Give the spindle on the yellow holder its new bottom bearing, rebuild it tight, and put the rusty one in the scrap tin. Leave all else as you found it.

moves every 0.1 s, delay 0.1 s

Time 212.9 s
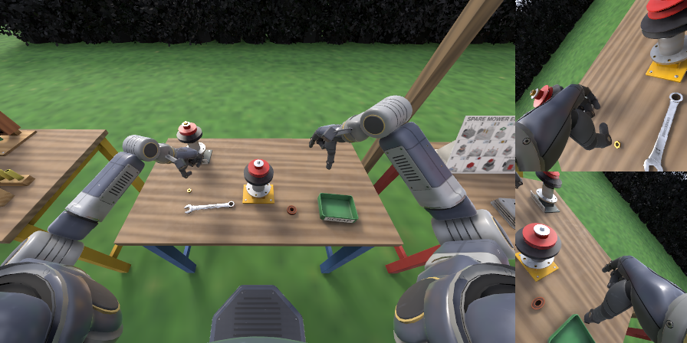C550 R552602354500600500467500594064t515493624i515600625m506543574r490540566l479540559e609589281 L434635364500600500451500413018t516478606i517432608m506457574r490460566l479461560e389597273 E500550

L467532497501501500500t501492498i501505498m500500498r500500498l500500498e501510486
L477535497t500500501i499496501m500500501r500500501l500500501e503510490
L486536498
L494532499t500503501
L499524499
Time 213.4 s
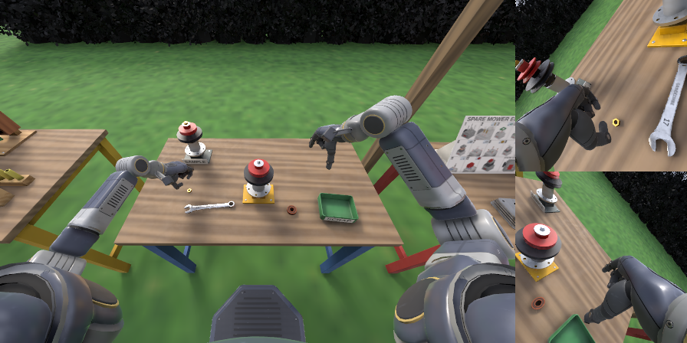C550 R552602354500600500467500594064t515493624i515600625m506543574r490540566l479540559e609589281 L421654363500600500449500414015t517474606i517432607m506457574r490460566l479461559e391604266 E500550

L501512499
L501503499
L500499499
hold
L500501499500501500500
L500508498
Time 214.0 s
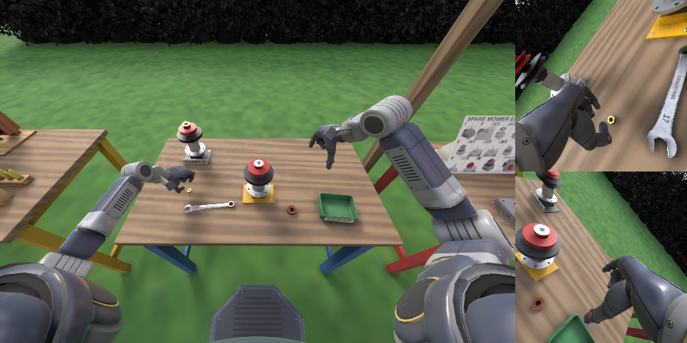C550 R552602354500600500467500594064t515493624i515600625m506543574r490540566l479540559e609589281 L421659363500600500449500414016t517475606i517431607m506457574r490460566l479461559e393607265 E500550

L500516497500501500500
L501517497
L501515497
L500512498
L500510499
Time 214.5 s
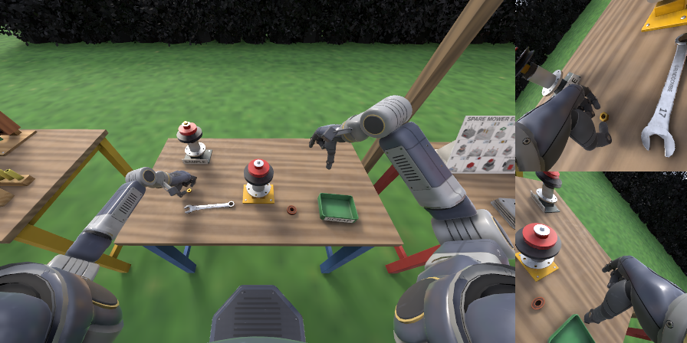C550 R552602354500600500467500594064t515493624i515600625m506543574r490540566l479540559e609589281 L421667362500600500448500414016t517475606i517431607m506457574r490460566l479461559e395609264 E500550

L501506499
hold
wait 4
L500499500
Le498496504
hold
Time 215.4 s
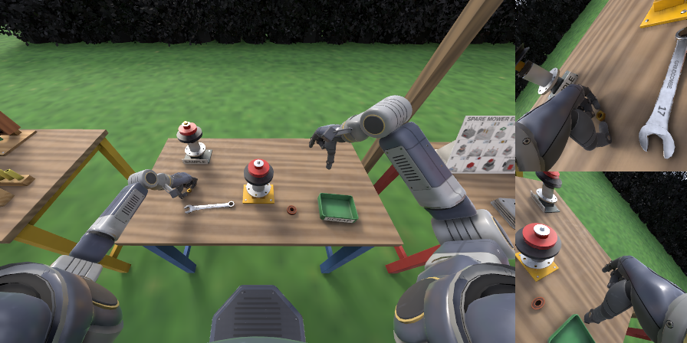C550 R552602354500600500467500594064t515493624i515600625m506543574r490540566l479540559e609589281 L421669362500600500448500415016t517475606i517431607m506457574r490460566l479461559e396610265 E500550

L500499499
hold
Lt501496500i501504500
Lt501495500i501505500
L501500499
Li500505500
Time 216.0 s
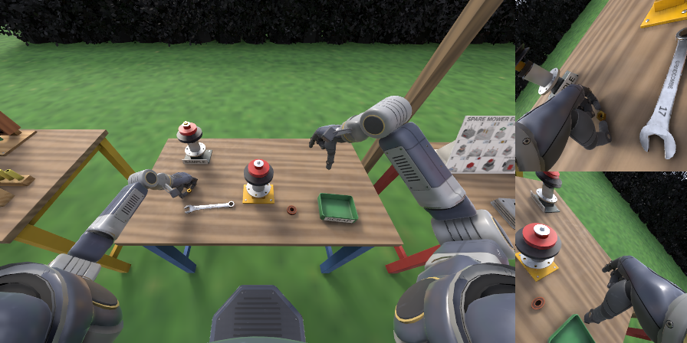C550 R552602354500600500467500594064t515493624i515600625m506543574r490540566l479540559e609589281 L421669362500600500448500414012t517472606i518434608m506457574r490460566l479461559e395609265 E500550

Lt500499500i500505500
Lt500498500i500505500
Lt500497500i501505500
Lt500501500i500501500
Lt500498498i500503498m500500499r500500499l500500499
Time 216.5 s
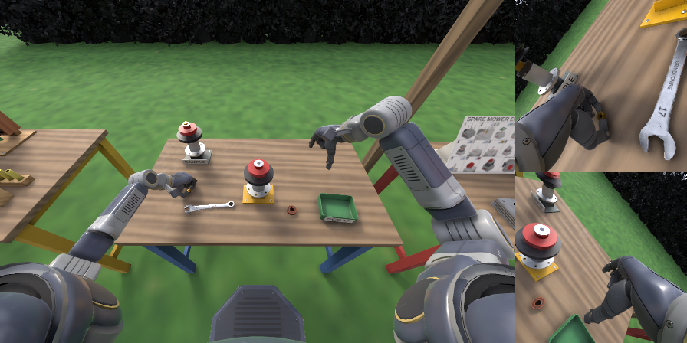C550 R552602354500600500467500594064t515493624i515600625m506543574r490540566l479540559e609589281 L421669362500600500448500414006t518469607i518440608m506457574r490460566l479461559e395610265 E500550

Lt501494497i501505497m500500497r500500497l500500497
Lt501492496i502506496l501500497
Lt500494497m500500497r500500497
Lt500493497i501509496m500500497r500500497l501499498
L500497499m500500497l501499498
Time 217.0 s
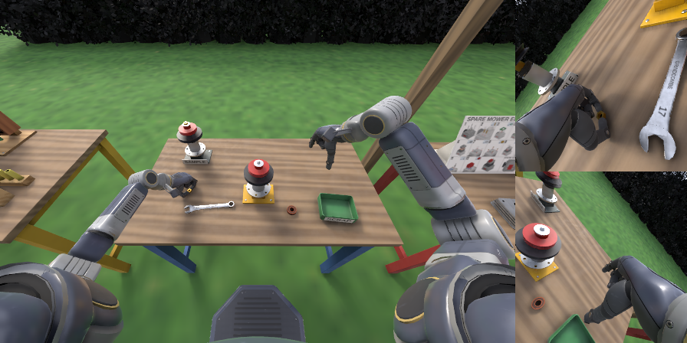C550 R552602354500600500467500594064t515493624i515600625m506543574r490540566l479540559e609589281 L421669362500600500448500415004t518468606i519440608m506457571r490460563l479461557e395610265 E500550

L500486499m500500497r500500497l500500498
L500472499m500500497r500500497l500500498
L500459499
L501451499m500500497r500499497l500499498e486482505
L509449499e486479508
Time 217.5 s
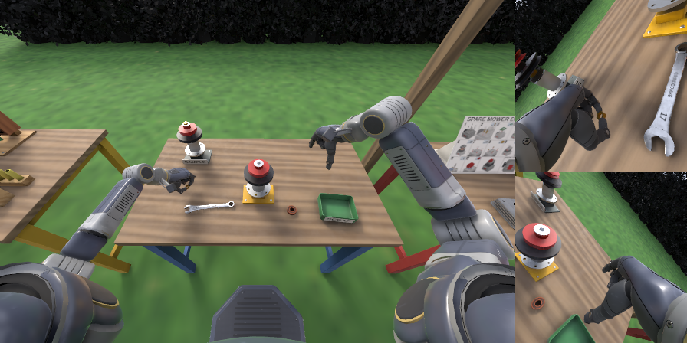C550 R552602354500600500467500594064t515493624i515600625m506543574r490540566l479540559e609589281 L421659362500600500448500414004t518468606i518440608m506457566r490460559l479460553e393607264 E500550

L518451498
L528456497500497500500m500499499r500499499l500499499
L536461497500493500500
L542467497500491500500
L546472497500491500500m500499499r499498499e505488525
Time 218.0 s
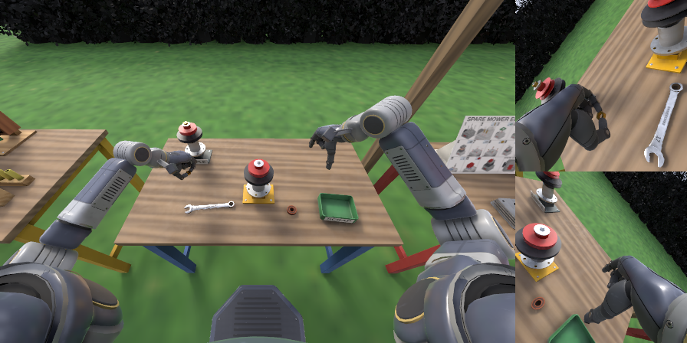C550 R552602354500600500467500594064t515493624i515600625m506543574r490540566l479540559e609589281 L432634361500600501453500412005t518468606i518440608m506456563r490458556l478458551e388598269 E500550

L548475497500492500500e508487530
L548476497499492499500e512488533
L548476496500492499500e517489535
L548477496500492500500e521487537
L548477496500491500500e526485539
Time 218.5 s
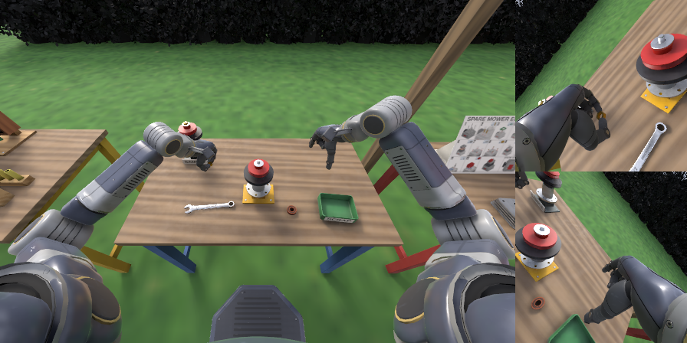C550 R552602354500600500467500594064t515493624i515600625m506543574r490540566l479540559e609589281 L458620360500600500467500406005t518468606i518440608m506455563r490457556l478458551e393592285 E500550

L548478497500491500500e530484538
L544483497500493499500e531486533
L538488497500495499500e528489526
L533493497500497500500
L529497497
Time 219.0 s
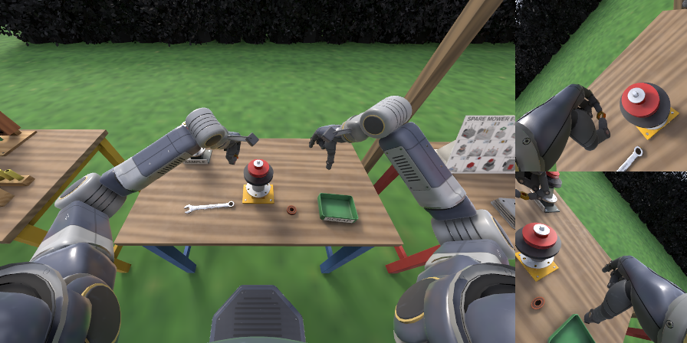C550 R552602354500600500467500594064t515493624i515600625m506543574r490540566l479540559e609589281 L482610358500600500480500402005t518468606i518440608m506455563r490457556l478458551e408585303 E500550

L528501497
L527503497
L524504497
L519504498e515497507
L511503498
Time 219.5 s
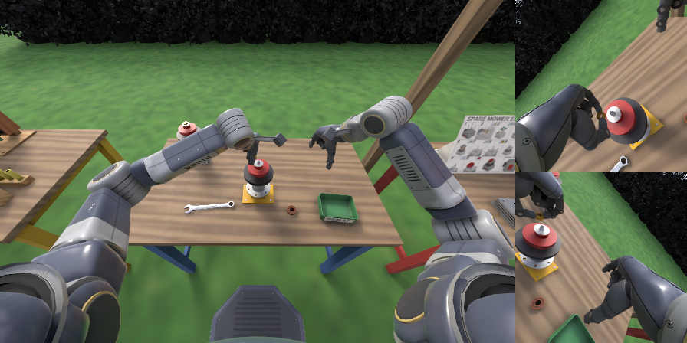C550 R552602354500600500467500594064t515493624i515600625m506543574r490540566l479540559e609589281 L498610358500600500481500402005t518468606i518440608m506455563r490457556l478458551e420583310 E500550

L503500499
hold
hold
hold
hold
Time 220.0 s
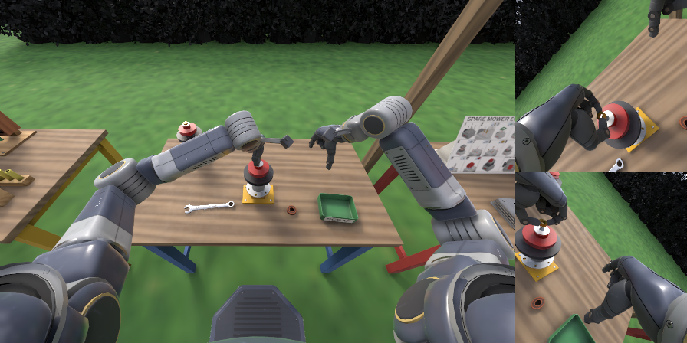C550 R552602354500600500467500594064t515493624i515600625m506543574r490540566l479540559e609589281 L501611357500600500481500402005t518468606i518440608m506455563r490457556l478458551e423583311 E500550

hold
L498500499
hold
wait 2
L500502498
L500504499
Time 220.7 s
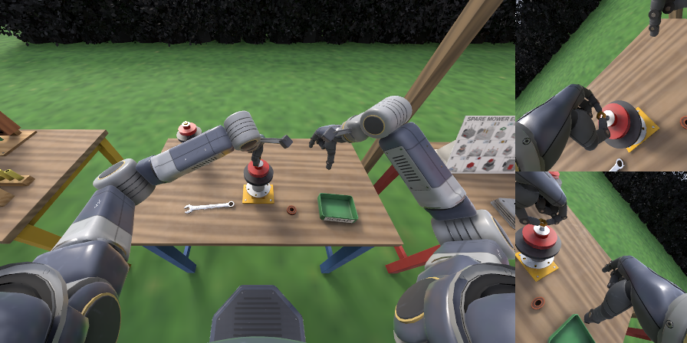C550 R552602354500600500467500594064t515493624i515600625m506543574r490540566l479540559e609589281 L500611357500600500481500402005t518468606i518440608m506455563r490457556l478458551e422583311 E500550

L500505499
L499504499
L499503499
L499502499
hold
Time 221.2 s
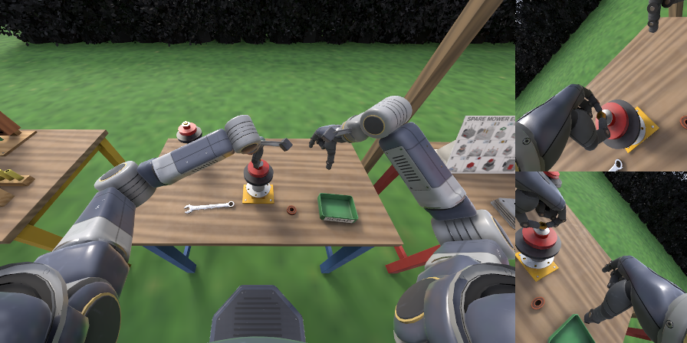C550 R552602354500600500467500594064t515493624i515600625m506543574r490540566l479540559e609589281 L501614357500600500481500402005t518468606i518440608m506455563r490457556l478458551e422584310 E500550

hold
hold
L499501499
L499503499t499494497i502510494
hold
L499501499500502500500
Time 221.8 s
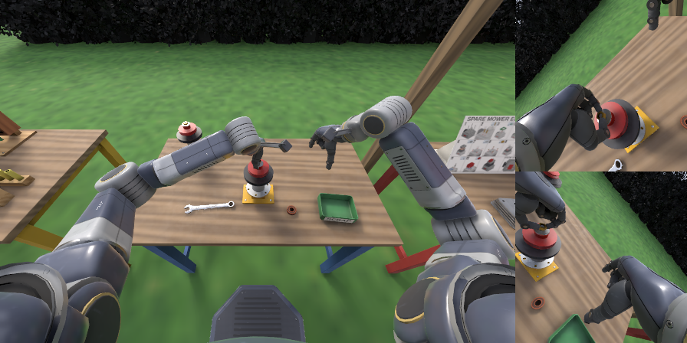C550 R552602354500600500467500594064t515493624i515600625m506543574r490540566l479540559e609589281 L501615358500600500481500402005t518468606i518440608m506455563r490457556l478458551e422585310 E500550

L499500498500513500500
L500500499500525500500
L500500499500531500500e483499493
L500500499500533499500
L500500499500533499500
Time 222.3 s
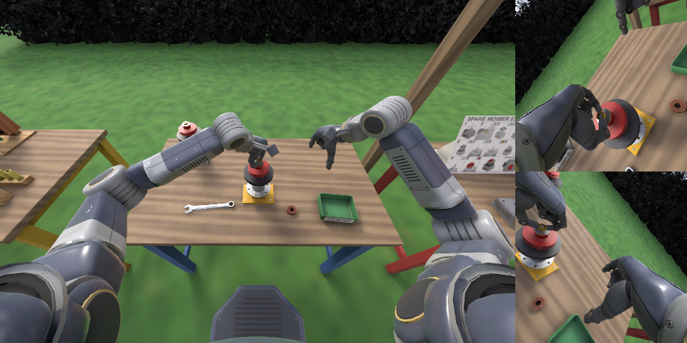C550 R552602354500600500467500594064t515493624i515600625m506543574r490540566l479540559e609589281 L501615358499600500446500416005t518468607i518440608m506455563r490457556l478458551e417585308 E500550

L500500499500532500500
L500500499500532500500
L500500498501533500500
L500500498501533500500
L500500498500530500500e511495507
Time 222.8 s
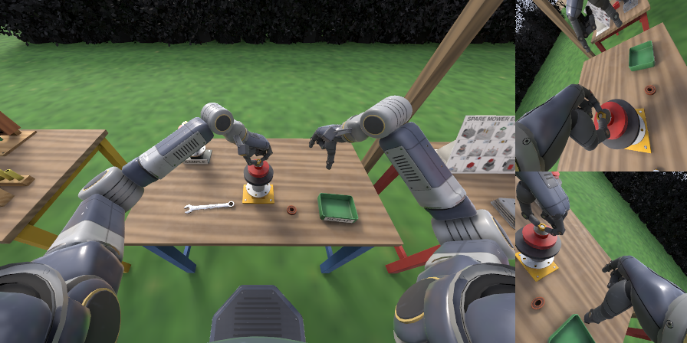C550 R552602354500600500467500594064t515493624i515600625m506543574r490540566l479540559e609589281 L501615358500600500408500462005t518468607i518440608m506455563r490457556l478458551e415585307 E500550

L500500498500519500500
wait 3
Lt500497499i501505498
Lt501500500i500501500
Lt500502500i500498500
L500500499t500503501i500497500
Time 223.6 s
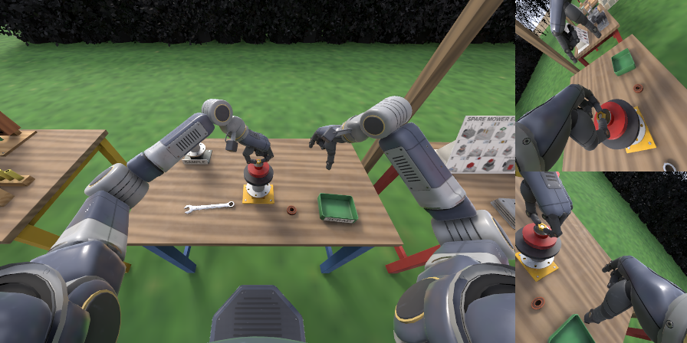C550 R552602354500600500467500594064t515493624i515600625m506543574r490540566l479540559e609589281 L501615357500600500401500484006t518468607i518440608m506455563r490457556l478458551e418584308 E500550

Lt500504500i500496500
Lt499508500i499492500m500501503r500501502l500501501
Lt497514500i498485499m500501506r501504503l501502505
Lt496517509i497479511r500501505l500501503
Lt498519516i498477518m500500506r500501503l501502503
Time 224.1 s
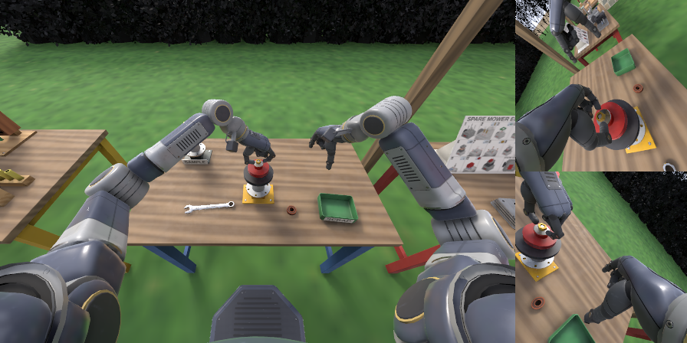C550 R552602354500600500467500594064t515493624i515600625m506543574r490540566l479540559e609589281 L501616357500600500401500483020t517478607i517430608m506456565r490459558l478459553e418584308 E500550

Lt500515514i499484514m500500506r500499505l501502503
Lt501510508i500492505
Lr500499503l500500502
Lt501502501m500500501r500500502l500500501
Lt500501500l500500501
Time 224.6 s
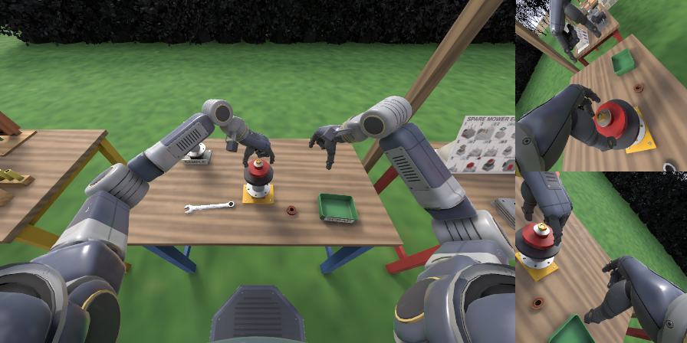C550 R552602354500600500467500594064t515493624i515600625m506543574r490540566l479540559e609589281 L501616358500600500401500483054t515500624i515405625m506456573r490459564l479462558e418584308 E500550

Lt499501500l500500501
Lr500501501
Ll500499501
hold
L499498499
L499495499
L499493499
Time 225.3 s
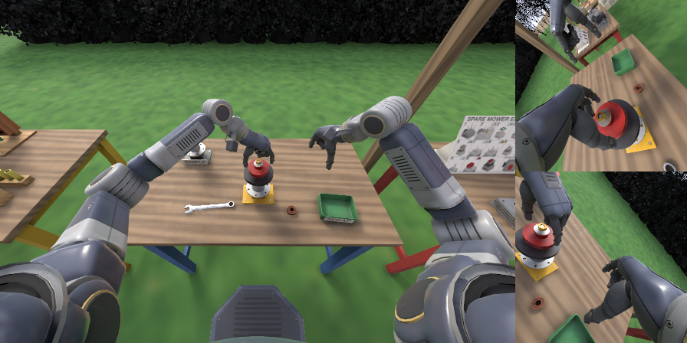C550 R552602354500600500467500594064t515493624i515600625m506543574r490540566l479540559e609589281 L501615358500600500401500483055t515501625i515405625m506456574r490460566l478461560e418584308 E500550

L500493498
L500493498
L499493499
L499493498
L499493497
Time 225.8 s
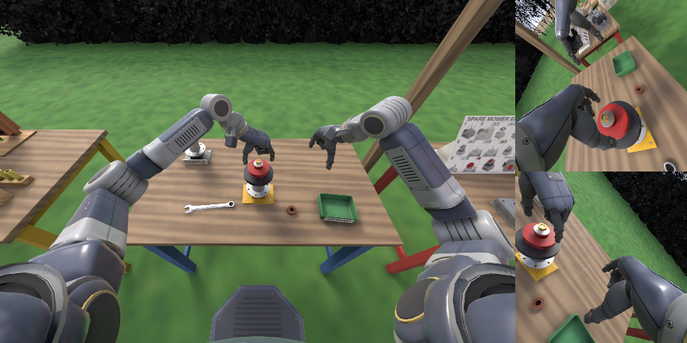C550 R552602354500600500467500594064t515493624i515600625m506543574r490540566l479540559e609589281 L501612358500600500401500483055t515501625i515405625m506456574r490460566l478461560e418583309 E500550

L498494497500495500500
L498496497500488500500
L498497496500484499500e490499496
L497498494500482499500
L497498494500482500500
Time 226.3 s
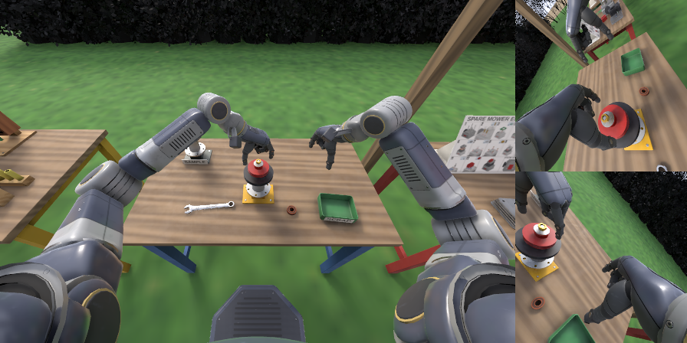C550 R552602354500600500467500594064t515493624i515600625m506543574r490540566l479540559e609589281 L501609356500600500406500466055t515501625i515405625m506456574r490460566l478461560e415582308 E500550

L498499494500482500500
L498499495500481500500
L497498495500481500500
L497498494500482500500e498496500
L497499494500482500500e497495500
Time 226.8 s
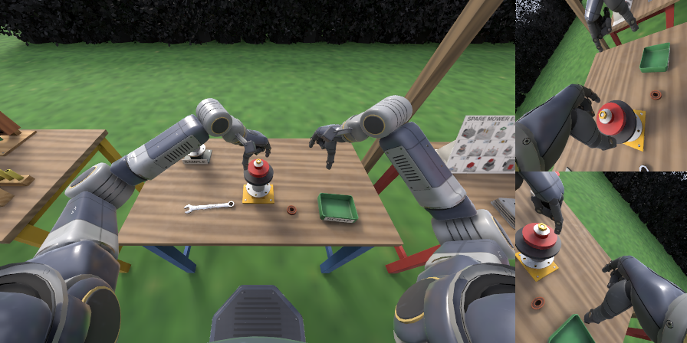C550 R552602354500600500467500594064t515493624i515600625m506543574r490540566l479540559e609589281 L499608354500600500424500435055t515501625i515405625m506456574r490460566l478461560e412582306 E500550

L497499494500482500500
L497498494500482500500
L498498495500482500500
L498498495500483500500
L498499495500488501500
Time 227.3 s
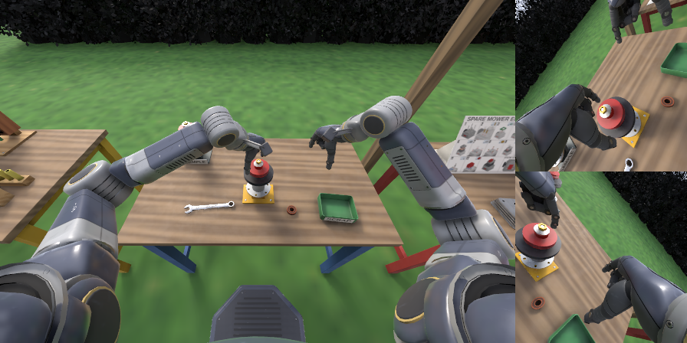C550 R552602354500600500467500594064t515493624i515600625m506543574r490540566l479540559e609589281 L498608351501600500450501414055t515501625i515405625m506456574r490460566l478461560e412580307 E500550

L499499497500494501500
hold
hold
hold
L499506499
L499511498
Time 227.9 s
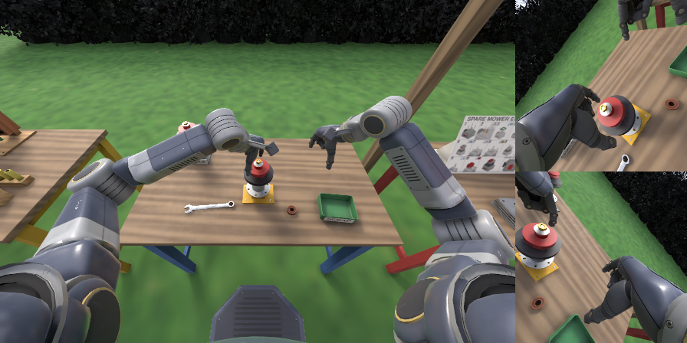C550 R552602354500600500467500594064t515493624i515600625m506543574r490540566l479540559e609589281 L498608351500600500457500410055t515501625i515405625m506456574r490460566l478461560e413580308 E500550

L500509493
L501504487e497502498
L501502484e497500499
L500500484i501504501
L495500486i501507502
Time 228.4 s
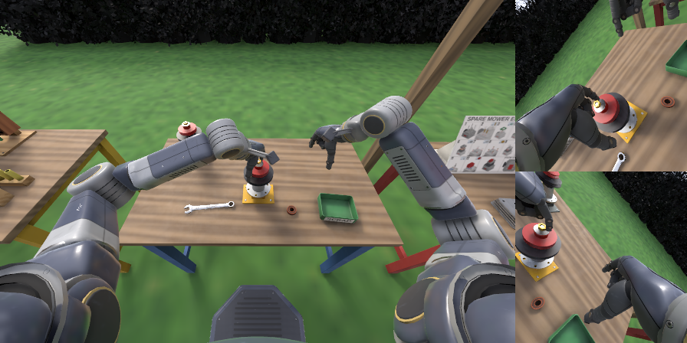C550 R552602354500600500467500594064t515493624i515600625m506543574r490540566l479540559e609589281 L498611347500600501457501410058t515501625i514400624m506456574r490460566l478461560e412581306 E500550

L489500489i500509502
L485500496i499508501
L484499504i498505500
L489499510i499500500
L496500512i500497500
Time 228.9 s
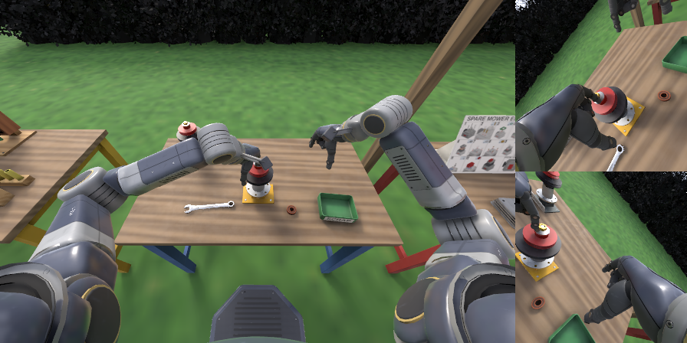C550 R552602354500600500467500594064t515493624i515600625m506543574r490540566l479540559e609589282 L494611344500600500457500410053t515501625i515409626m506456574r490460566l478461560e408583304 E500550

L504499510
L511499506i500497499
L515499501i501494499
L516499495i502492499
L514499488i504494499e506497504
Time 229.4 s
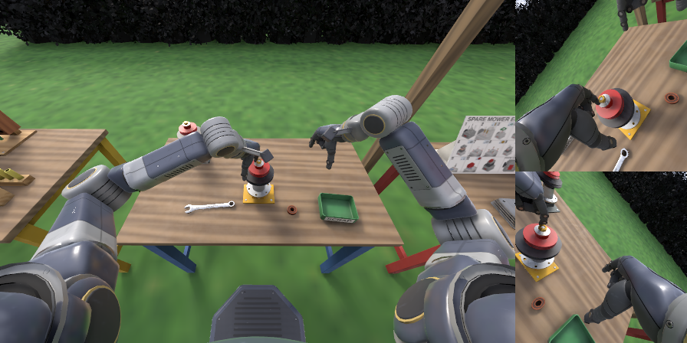C550 R553602354500600500467500594064t515493624i515600625m506543574r490540566l479540559e610589281 L495611349499600500458500409053t515501625i512409625m506456574r490460566l478461560e411582306 E500550

L509499483i505500500
L499498483i504506502
L490499487i502508502
L485500496i500508502
L485500504
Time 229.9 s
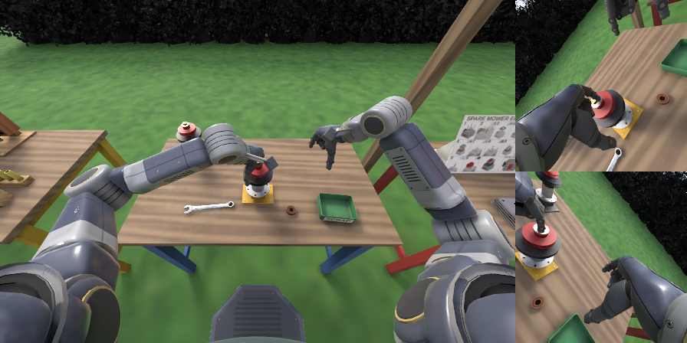C550 R552602354500600500467500594064t515493624i515600625m506543574r490540566l479540559e609589281 L496611343500600500457500410056t515501625i517403625m506456574r490460566l478461560e410582305 E500550

L488500511i498503500
L496500513
L504499511i498498499
L510499507i498493499
L515499501i498490499
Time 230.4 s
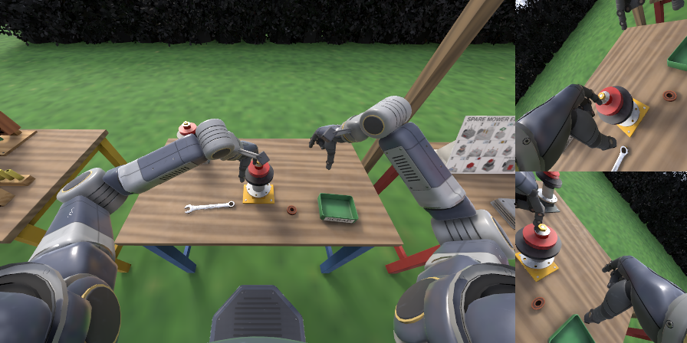C550 R552602354500600500467500594064t515493624i515600625m506543574r490540566l479540559e609589281 L493612348500600500457500410050t515501625i516414626m506456574r490460566l478461560e409583304 E500550

L517499495i500488499e510496508
L515499488i503488499
L512499482i504493499
L502499483i505503502
L492499486i504508503
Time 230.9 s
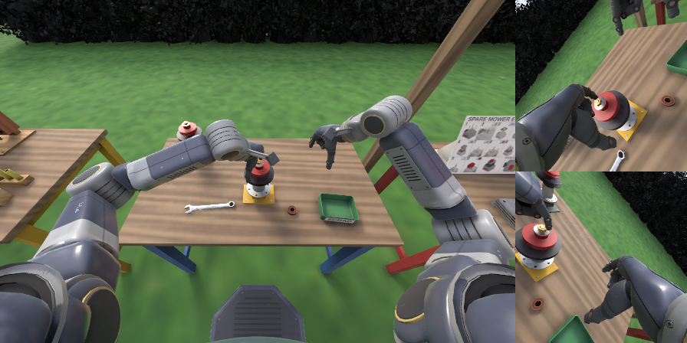C551 R552602354500600500467500594064t515493624i515600625m506543574r490540566l479540559e609589281 L498611345500600500458500409060t515501625i513395623m506456574r490460566l478461560e412582306 E500550

L486500494i502511503
L484501503i499512502
L487501510i498511501
L492500515
L502500512i498499500
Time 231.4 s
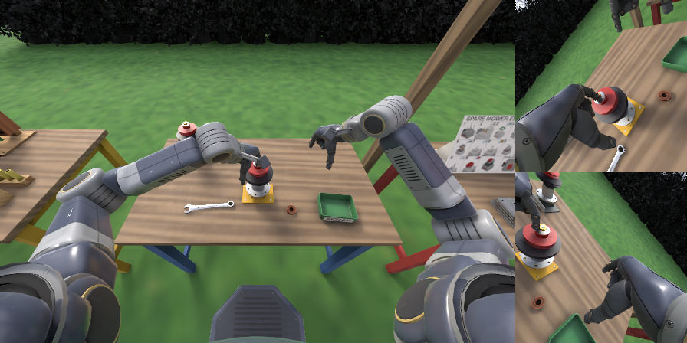C550 R552602354500600500467500594064t515493624i515600625m506543574r490540566l479540559e609589282 L493611345500600500456500410052t515501625i518410626m506456574r490460566l478461560e408583304 E500550

L509500508i497494500
L515500501i497490499e510495508
L517499494i499487499
L515499488i501486498
L513499483i502485498
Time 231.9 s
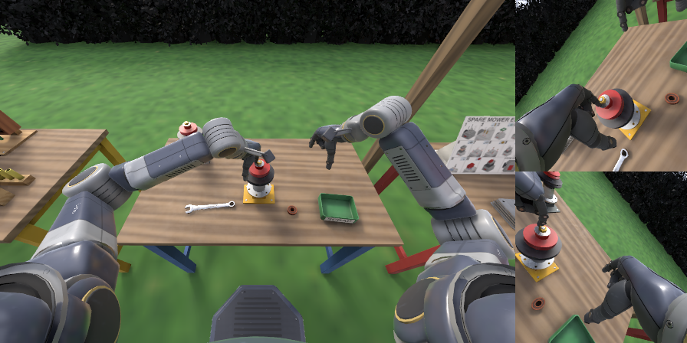C550 R553602354500600500467500594064t515493624i515600625m506543574r490540566l479540559e610589281 L496612349499600500459500409050t515501625i512415626m506456574r490460566l478461560e412581306 E500550

L509499482i504487498
L505498484i505490499
L501498490i506495499
L498498497i507498500
L498498504i508501501
